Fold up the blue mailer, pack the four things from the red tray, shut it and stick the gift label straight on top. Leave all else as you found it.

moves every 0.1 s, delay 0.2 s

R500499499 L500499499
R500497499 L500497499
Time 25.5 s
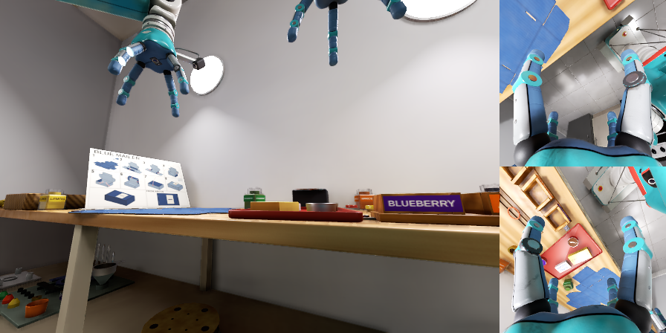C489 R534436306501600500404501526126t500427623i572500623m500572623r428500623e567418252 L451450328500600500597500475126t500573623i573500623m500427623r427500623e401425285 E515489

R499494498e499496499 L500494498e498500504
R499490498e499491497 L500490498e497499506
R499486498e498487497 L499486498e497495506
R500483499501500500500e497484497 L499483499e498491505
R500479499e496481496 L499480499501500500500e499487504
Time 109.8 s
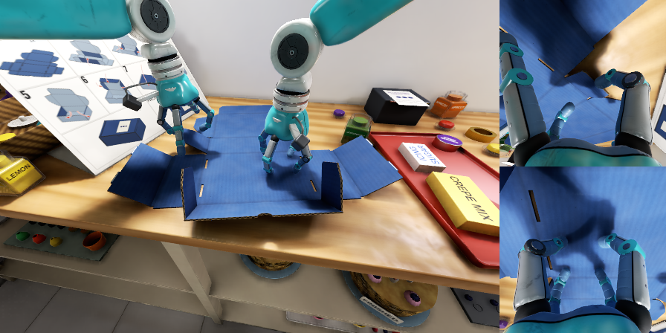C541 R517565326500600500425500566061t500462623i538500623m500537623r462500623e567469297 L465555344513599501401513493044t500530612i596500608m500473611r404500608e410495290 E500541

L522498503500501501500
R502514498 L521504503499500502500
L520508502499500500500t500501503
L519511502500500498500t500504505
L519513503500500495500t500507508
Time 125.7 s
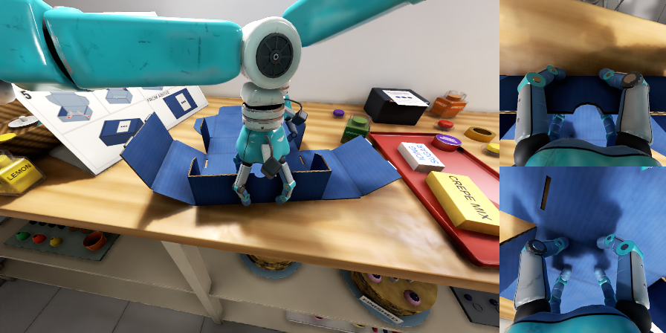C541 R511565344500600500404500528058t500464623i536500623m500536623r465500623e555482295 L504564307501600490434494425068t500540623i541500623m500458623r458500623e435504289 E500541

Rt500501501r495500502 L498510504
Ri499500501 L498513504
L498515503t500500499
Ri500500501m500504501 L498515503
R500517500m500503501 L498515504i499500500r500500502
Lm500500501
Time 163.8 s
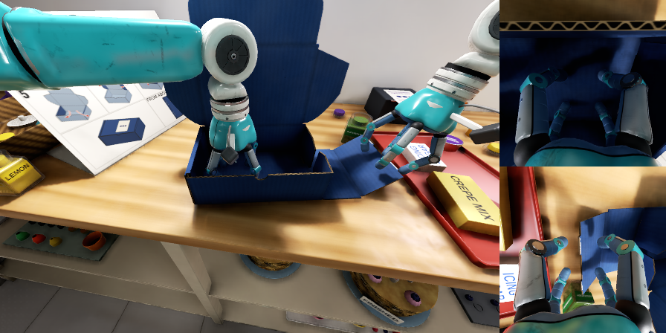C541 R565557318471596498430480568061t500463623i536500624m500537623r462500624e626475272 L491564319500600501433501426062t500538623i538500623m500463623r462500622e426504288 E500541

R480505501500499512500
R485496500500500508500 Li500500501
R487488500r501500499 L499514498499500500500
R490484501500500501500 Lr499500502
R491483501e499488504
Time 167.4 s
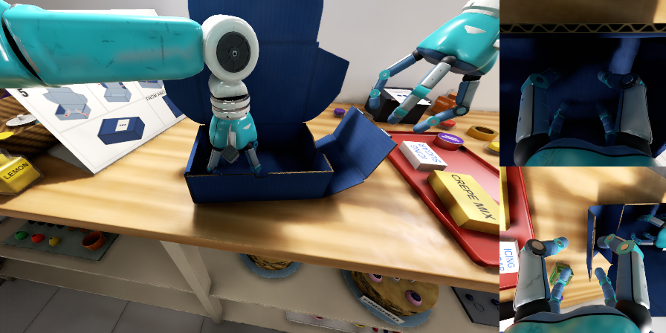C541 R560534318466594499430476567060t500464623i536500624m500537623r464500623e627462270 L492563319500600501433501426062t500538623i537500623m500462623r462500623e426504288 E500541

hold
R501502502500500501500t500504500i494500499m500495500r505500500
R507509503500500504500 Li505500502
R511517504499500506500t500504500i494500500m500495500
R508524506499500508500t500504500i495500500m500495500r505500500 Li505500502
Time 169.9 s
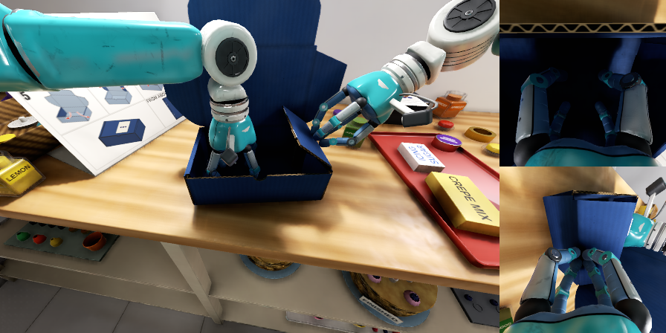C541 R532546321430571497447450568009t500487623i508500623m500509623r490500622e619485276 L491565319500600501433501426062t500538623i537500623m500462623r462500623e425504288 E500541

R490520501m500494499 L498515499t500499500
R490520501t500502502e493510503
R490522501t500501502m500496499e492510504 Li509500502
R490522501t500500502i496500498 Lr501500501
R498501504t500500503m500496498 L499501504499500500500i510500502
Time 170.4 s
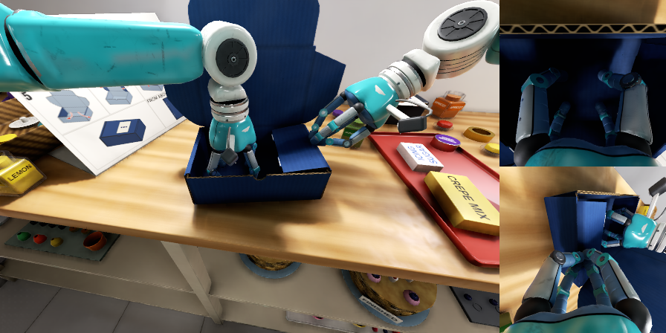C541 R532548322429570497447449568000t500495621i508500625m500508625r492500621e618487276 L491565320500600501433501426062t500538623i537500623m500462623r461500623e425504289 E500541

hold
R497503503500500500500t500502501
Rt500502499i489500495m500490496r504500498 L500502498i504500501
Rm500490495r506500497 Lt500501500i503500501m500499500
Rt500505497i484500492m500485493r510500496 L499503499500500500500i502500500r500500499
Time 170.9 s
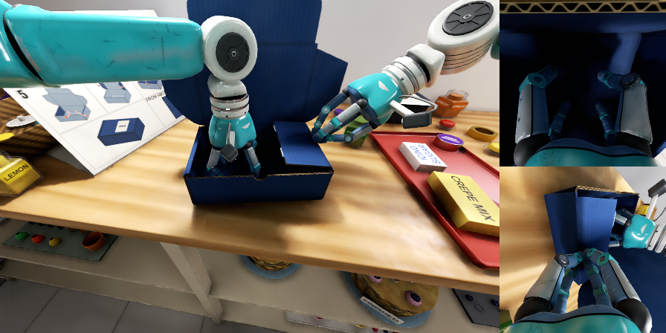C541 R532547322429570497447449568000t500496623i509500625m500508625r489500623e619486275 L491564320500600501433501426061t500537623i542500624m500463623r462500624e426504288 E500541

Rt500508495i480500488m500482489r513500493 Li501500500r500500499
Rt500509494i479500487m500481488r514500492 L499504499i499500500
Rt500510494i478500487m500480487r514500492 L499506499i499500500
Rt500510494i477500485m500479486r515500491 L499509499i498500500
Rt500511493i476500484m500478485r516500490 L499511499i497500500r501500500
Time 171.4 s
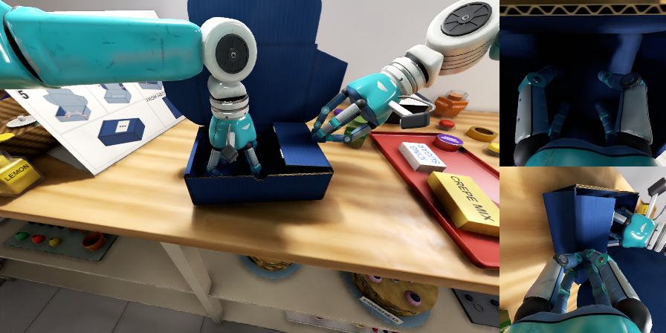C541 R532547322428570497447449568000t500496622i507500625m500506624r492500622e619486275 L491564320501600501433501426062t500538623i542500624m500462623r462500623e426504288 E500541

Rt500512493i475500483m500477484r517500489 L499512499t500499500i499500500m500502500
Rt500512492i474500482m500476483r518500488 Lt500495499i493500499m500507499r507500499
Rt500513491i473500481m500475482r519500487 Lt500491498i487500498m500513497r512500498
Rt500514490i472500479m500474480r520500486 Lt500489498i484500498m500515497r514500498
Rt500515490i471500478m500473479r521500485 Lr511500498
Rt500512493i474500483m500474485r517500489 L498512500t500494500i490500500m500502500r504500500
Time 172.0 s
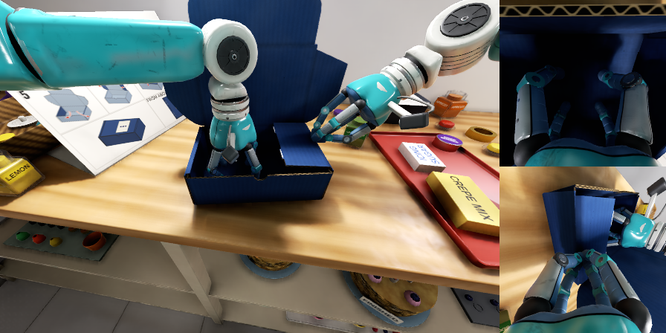C541 R532547322428570498448448568000t500496622i507500625m500505624r493500622e619486275 L492565320501600501433501426059t500537622i541500622m500465622r465500622e426504288 E500541

Rt500507496i480500489m500480491r511500494 L498513501t500498500i495500500m500496501r498500501
R499502499t500503498i487500493m500487495r505500497 Lt500500501i499500501m500492502r493500502
R497498498499499499500m500487494 L498514501t500501501i501500501m500492502r492500502
R495493498498499498500r506500497 Lt500502501m500492502r491500502
R493493498t500505498i485500491m500487491r508500496 Li502500501m500492502
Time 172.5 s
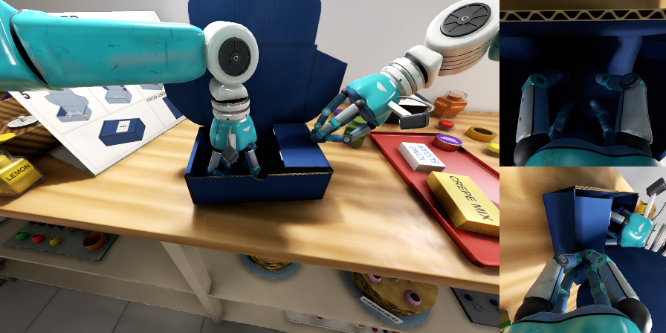C541 R532547322428570498448448568000t500496622i507500626m500505626r492500622e619486276 L491565319500600500433500426046t500534621i533500621m500474621r474500620e427504288 E500541

R493496500t500507497i483500490m500486490r509500496 Lt500502502i503500502m500491502r491500502
R494501501t500508496i482500489m500485489r510500495 Lt500503502
R495503501t500508495i481500488m500483488r511500493
R497507502t500509495i480500487m500482488r512500493
R499509502t500509494i479500486m500481487r513500492 L498514501i504500502m500493502r493500502
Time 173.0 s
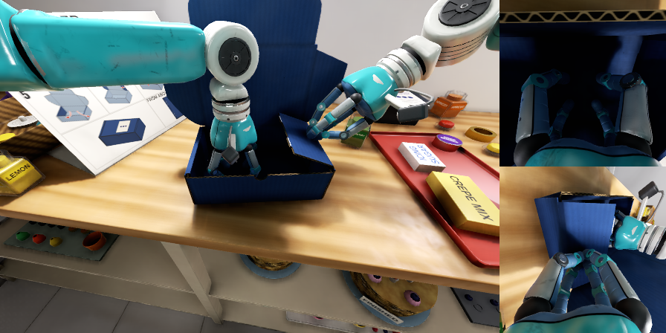C541 R529544321430571496446450568000t500496622i507500626m500505625r492500622e618485277 L492565319500600500432500426049t500534621i533500621m500471621r471500621e427504288 E500541

R501511502t500510494i478500485m500480486r514500492
R502512501t500511493i476500484m500478485r515500491
R503514501t500512492i475500483m500477484r515500491 Lm500493502
R503516501t500513492i474500482m500476483r516500490
Rt500514491i473500481m500475482r517500489
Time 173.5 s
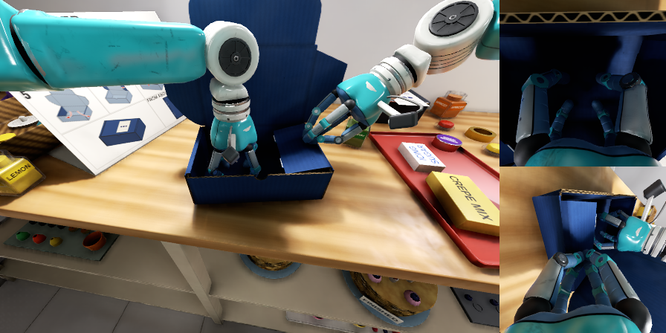C541 R528547321429571497446449568000t500496622i507500625m500505624r494500621e617486278 L492565320500600500433500426050t500534621i533500621m500470621r470500621e427504288 E500541

Rt500515490i472500479m500474480r517500488
Rt500516489i471500478m500473479r518500486 L498515501
Ri470500477m500472478r519500486
R502513500t500517488i469500476m500471477r520500485
R502516500t500518487i468500474m500470475r521500483
R502518500i467500473m500469474r522500482
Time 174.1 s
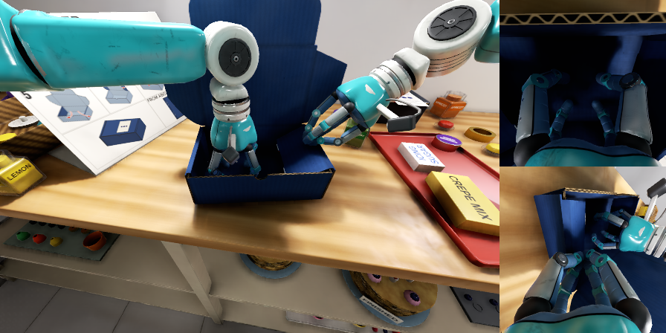C541 R528547321429571497446449567000t500495622i506500625m500505624r495500621e617487278 L492565320500600501433500426051t500534621i533500621m500469621r470500621e427504289 E500541

R502518500t500515490i472500479m500474480r518500487
Rt500508494i481500487m500483488r508500494
Rt500501499i492500495m500493496r498500500
Rt500501499i492500495m500493496r497500500
R502515500t500500499i493500496m500495497r496500501
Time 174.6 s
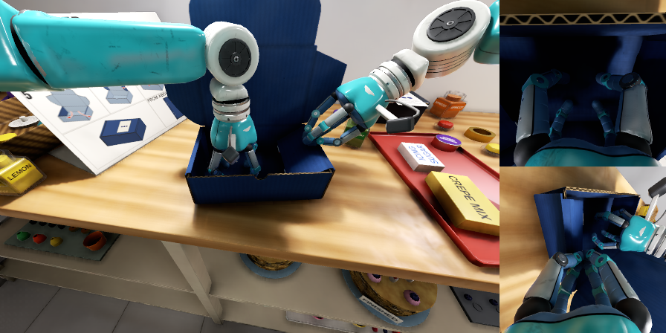C541 R528548322429571498446448567000t500495622i506500625m500505624r495500621e617487278 L492565320500600501433501426051t500534621i533500621m500469621r469500621e427504289 E500541

R502509500t500488502i506500499m500507500r485500503e498502501
R502502500t500473502i525500500m500526501r469500504
R501494500t500466502i530500499m500532500r466500504
R503487501t500468501i531500499m500531499r461500503
R511487501t500469499i519500498r466500500
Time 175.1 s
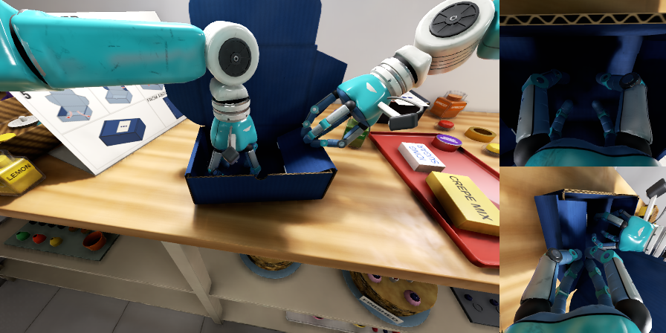C541 R528546321430571497446450567019t500485622i518500625m500518625r487500620e617486278 L492565320500600500433500426051t500534621i533500621m500469621r469500621e427504288 E500541

R517488502499500501500t500476498m500510498r474500498
R522491502499500502500t500484498r486500498
R526495503500500502500t500500501r494500500
R528500503t500508502r505500501
R526504504500500501500t500510502m500499500r510500502e510501489
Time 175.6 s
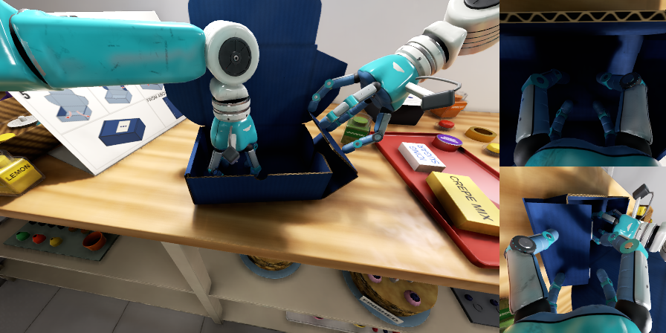C541 R536540321429570496447450568082t500447621i542500623m500542623r447500621e622482274 L492565320500600500433500426052t500534622i533500621m500469621r468500621e427504288 E500541

R523509503499500502500t500507501m500499500r510500501e507502492
R519511503t500504500i499500500r507500501e505506493
R514514502500500501500r504500500e503509494
R509515502500500501500
R504515501
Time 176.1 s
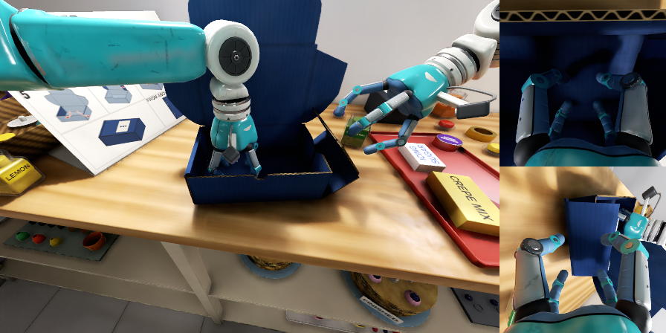C541 R548544322427568496448449568071t500458623i542500623m500542623r457500623e627484269 L492565320500600501433500426054t500535622i533500621m500467621r467500621e427504288 E500541

R500514502500500501500
R497513502
R495511501
R493509501
R493507501500500501500
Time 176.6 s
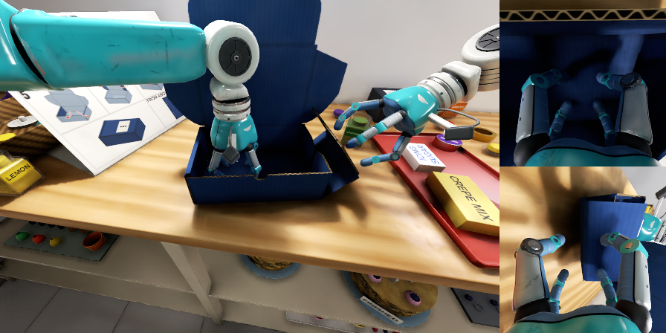C541 R549551322426567496449448568070t500458623i542500623m500542623r458500623e626489268 L492565320500600501433501426055t500535622i534500622m500467621r467500621e427504288 E500541

hold
hold
hold
R492499502499500503500
R484497502499501506500
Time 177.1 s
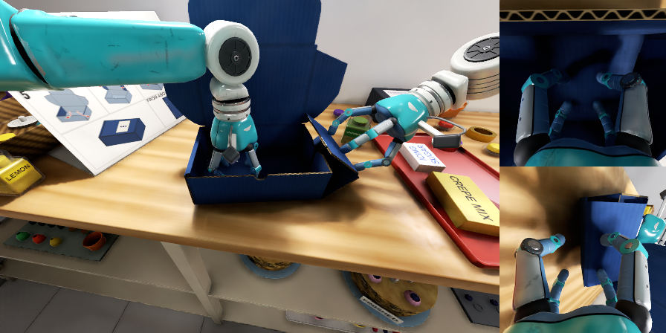C541 R547554322425566496449447568070t500458623i542500623m500542623r458500623e625491268 L492565320500600501433501426055t500535622i534500622m500467621r467500621e427504288 E500541

R481496502499501507500
R482496501499500506500
R483494500500500504500
R482493500500500502500e495499506
R482496500e493498508
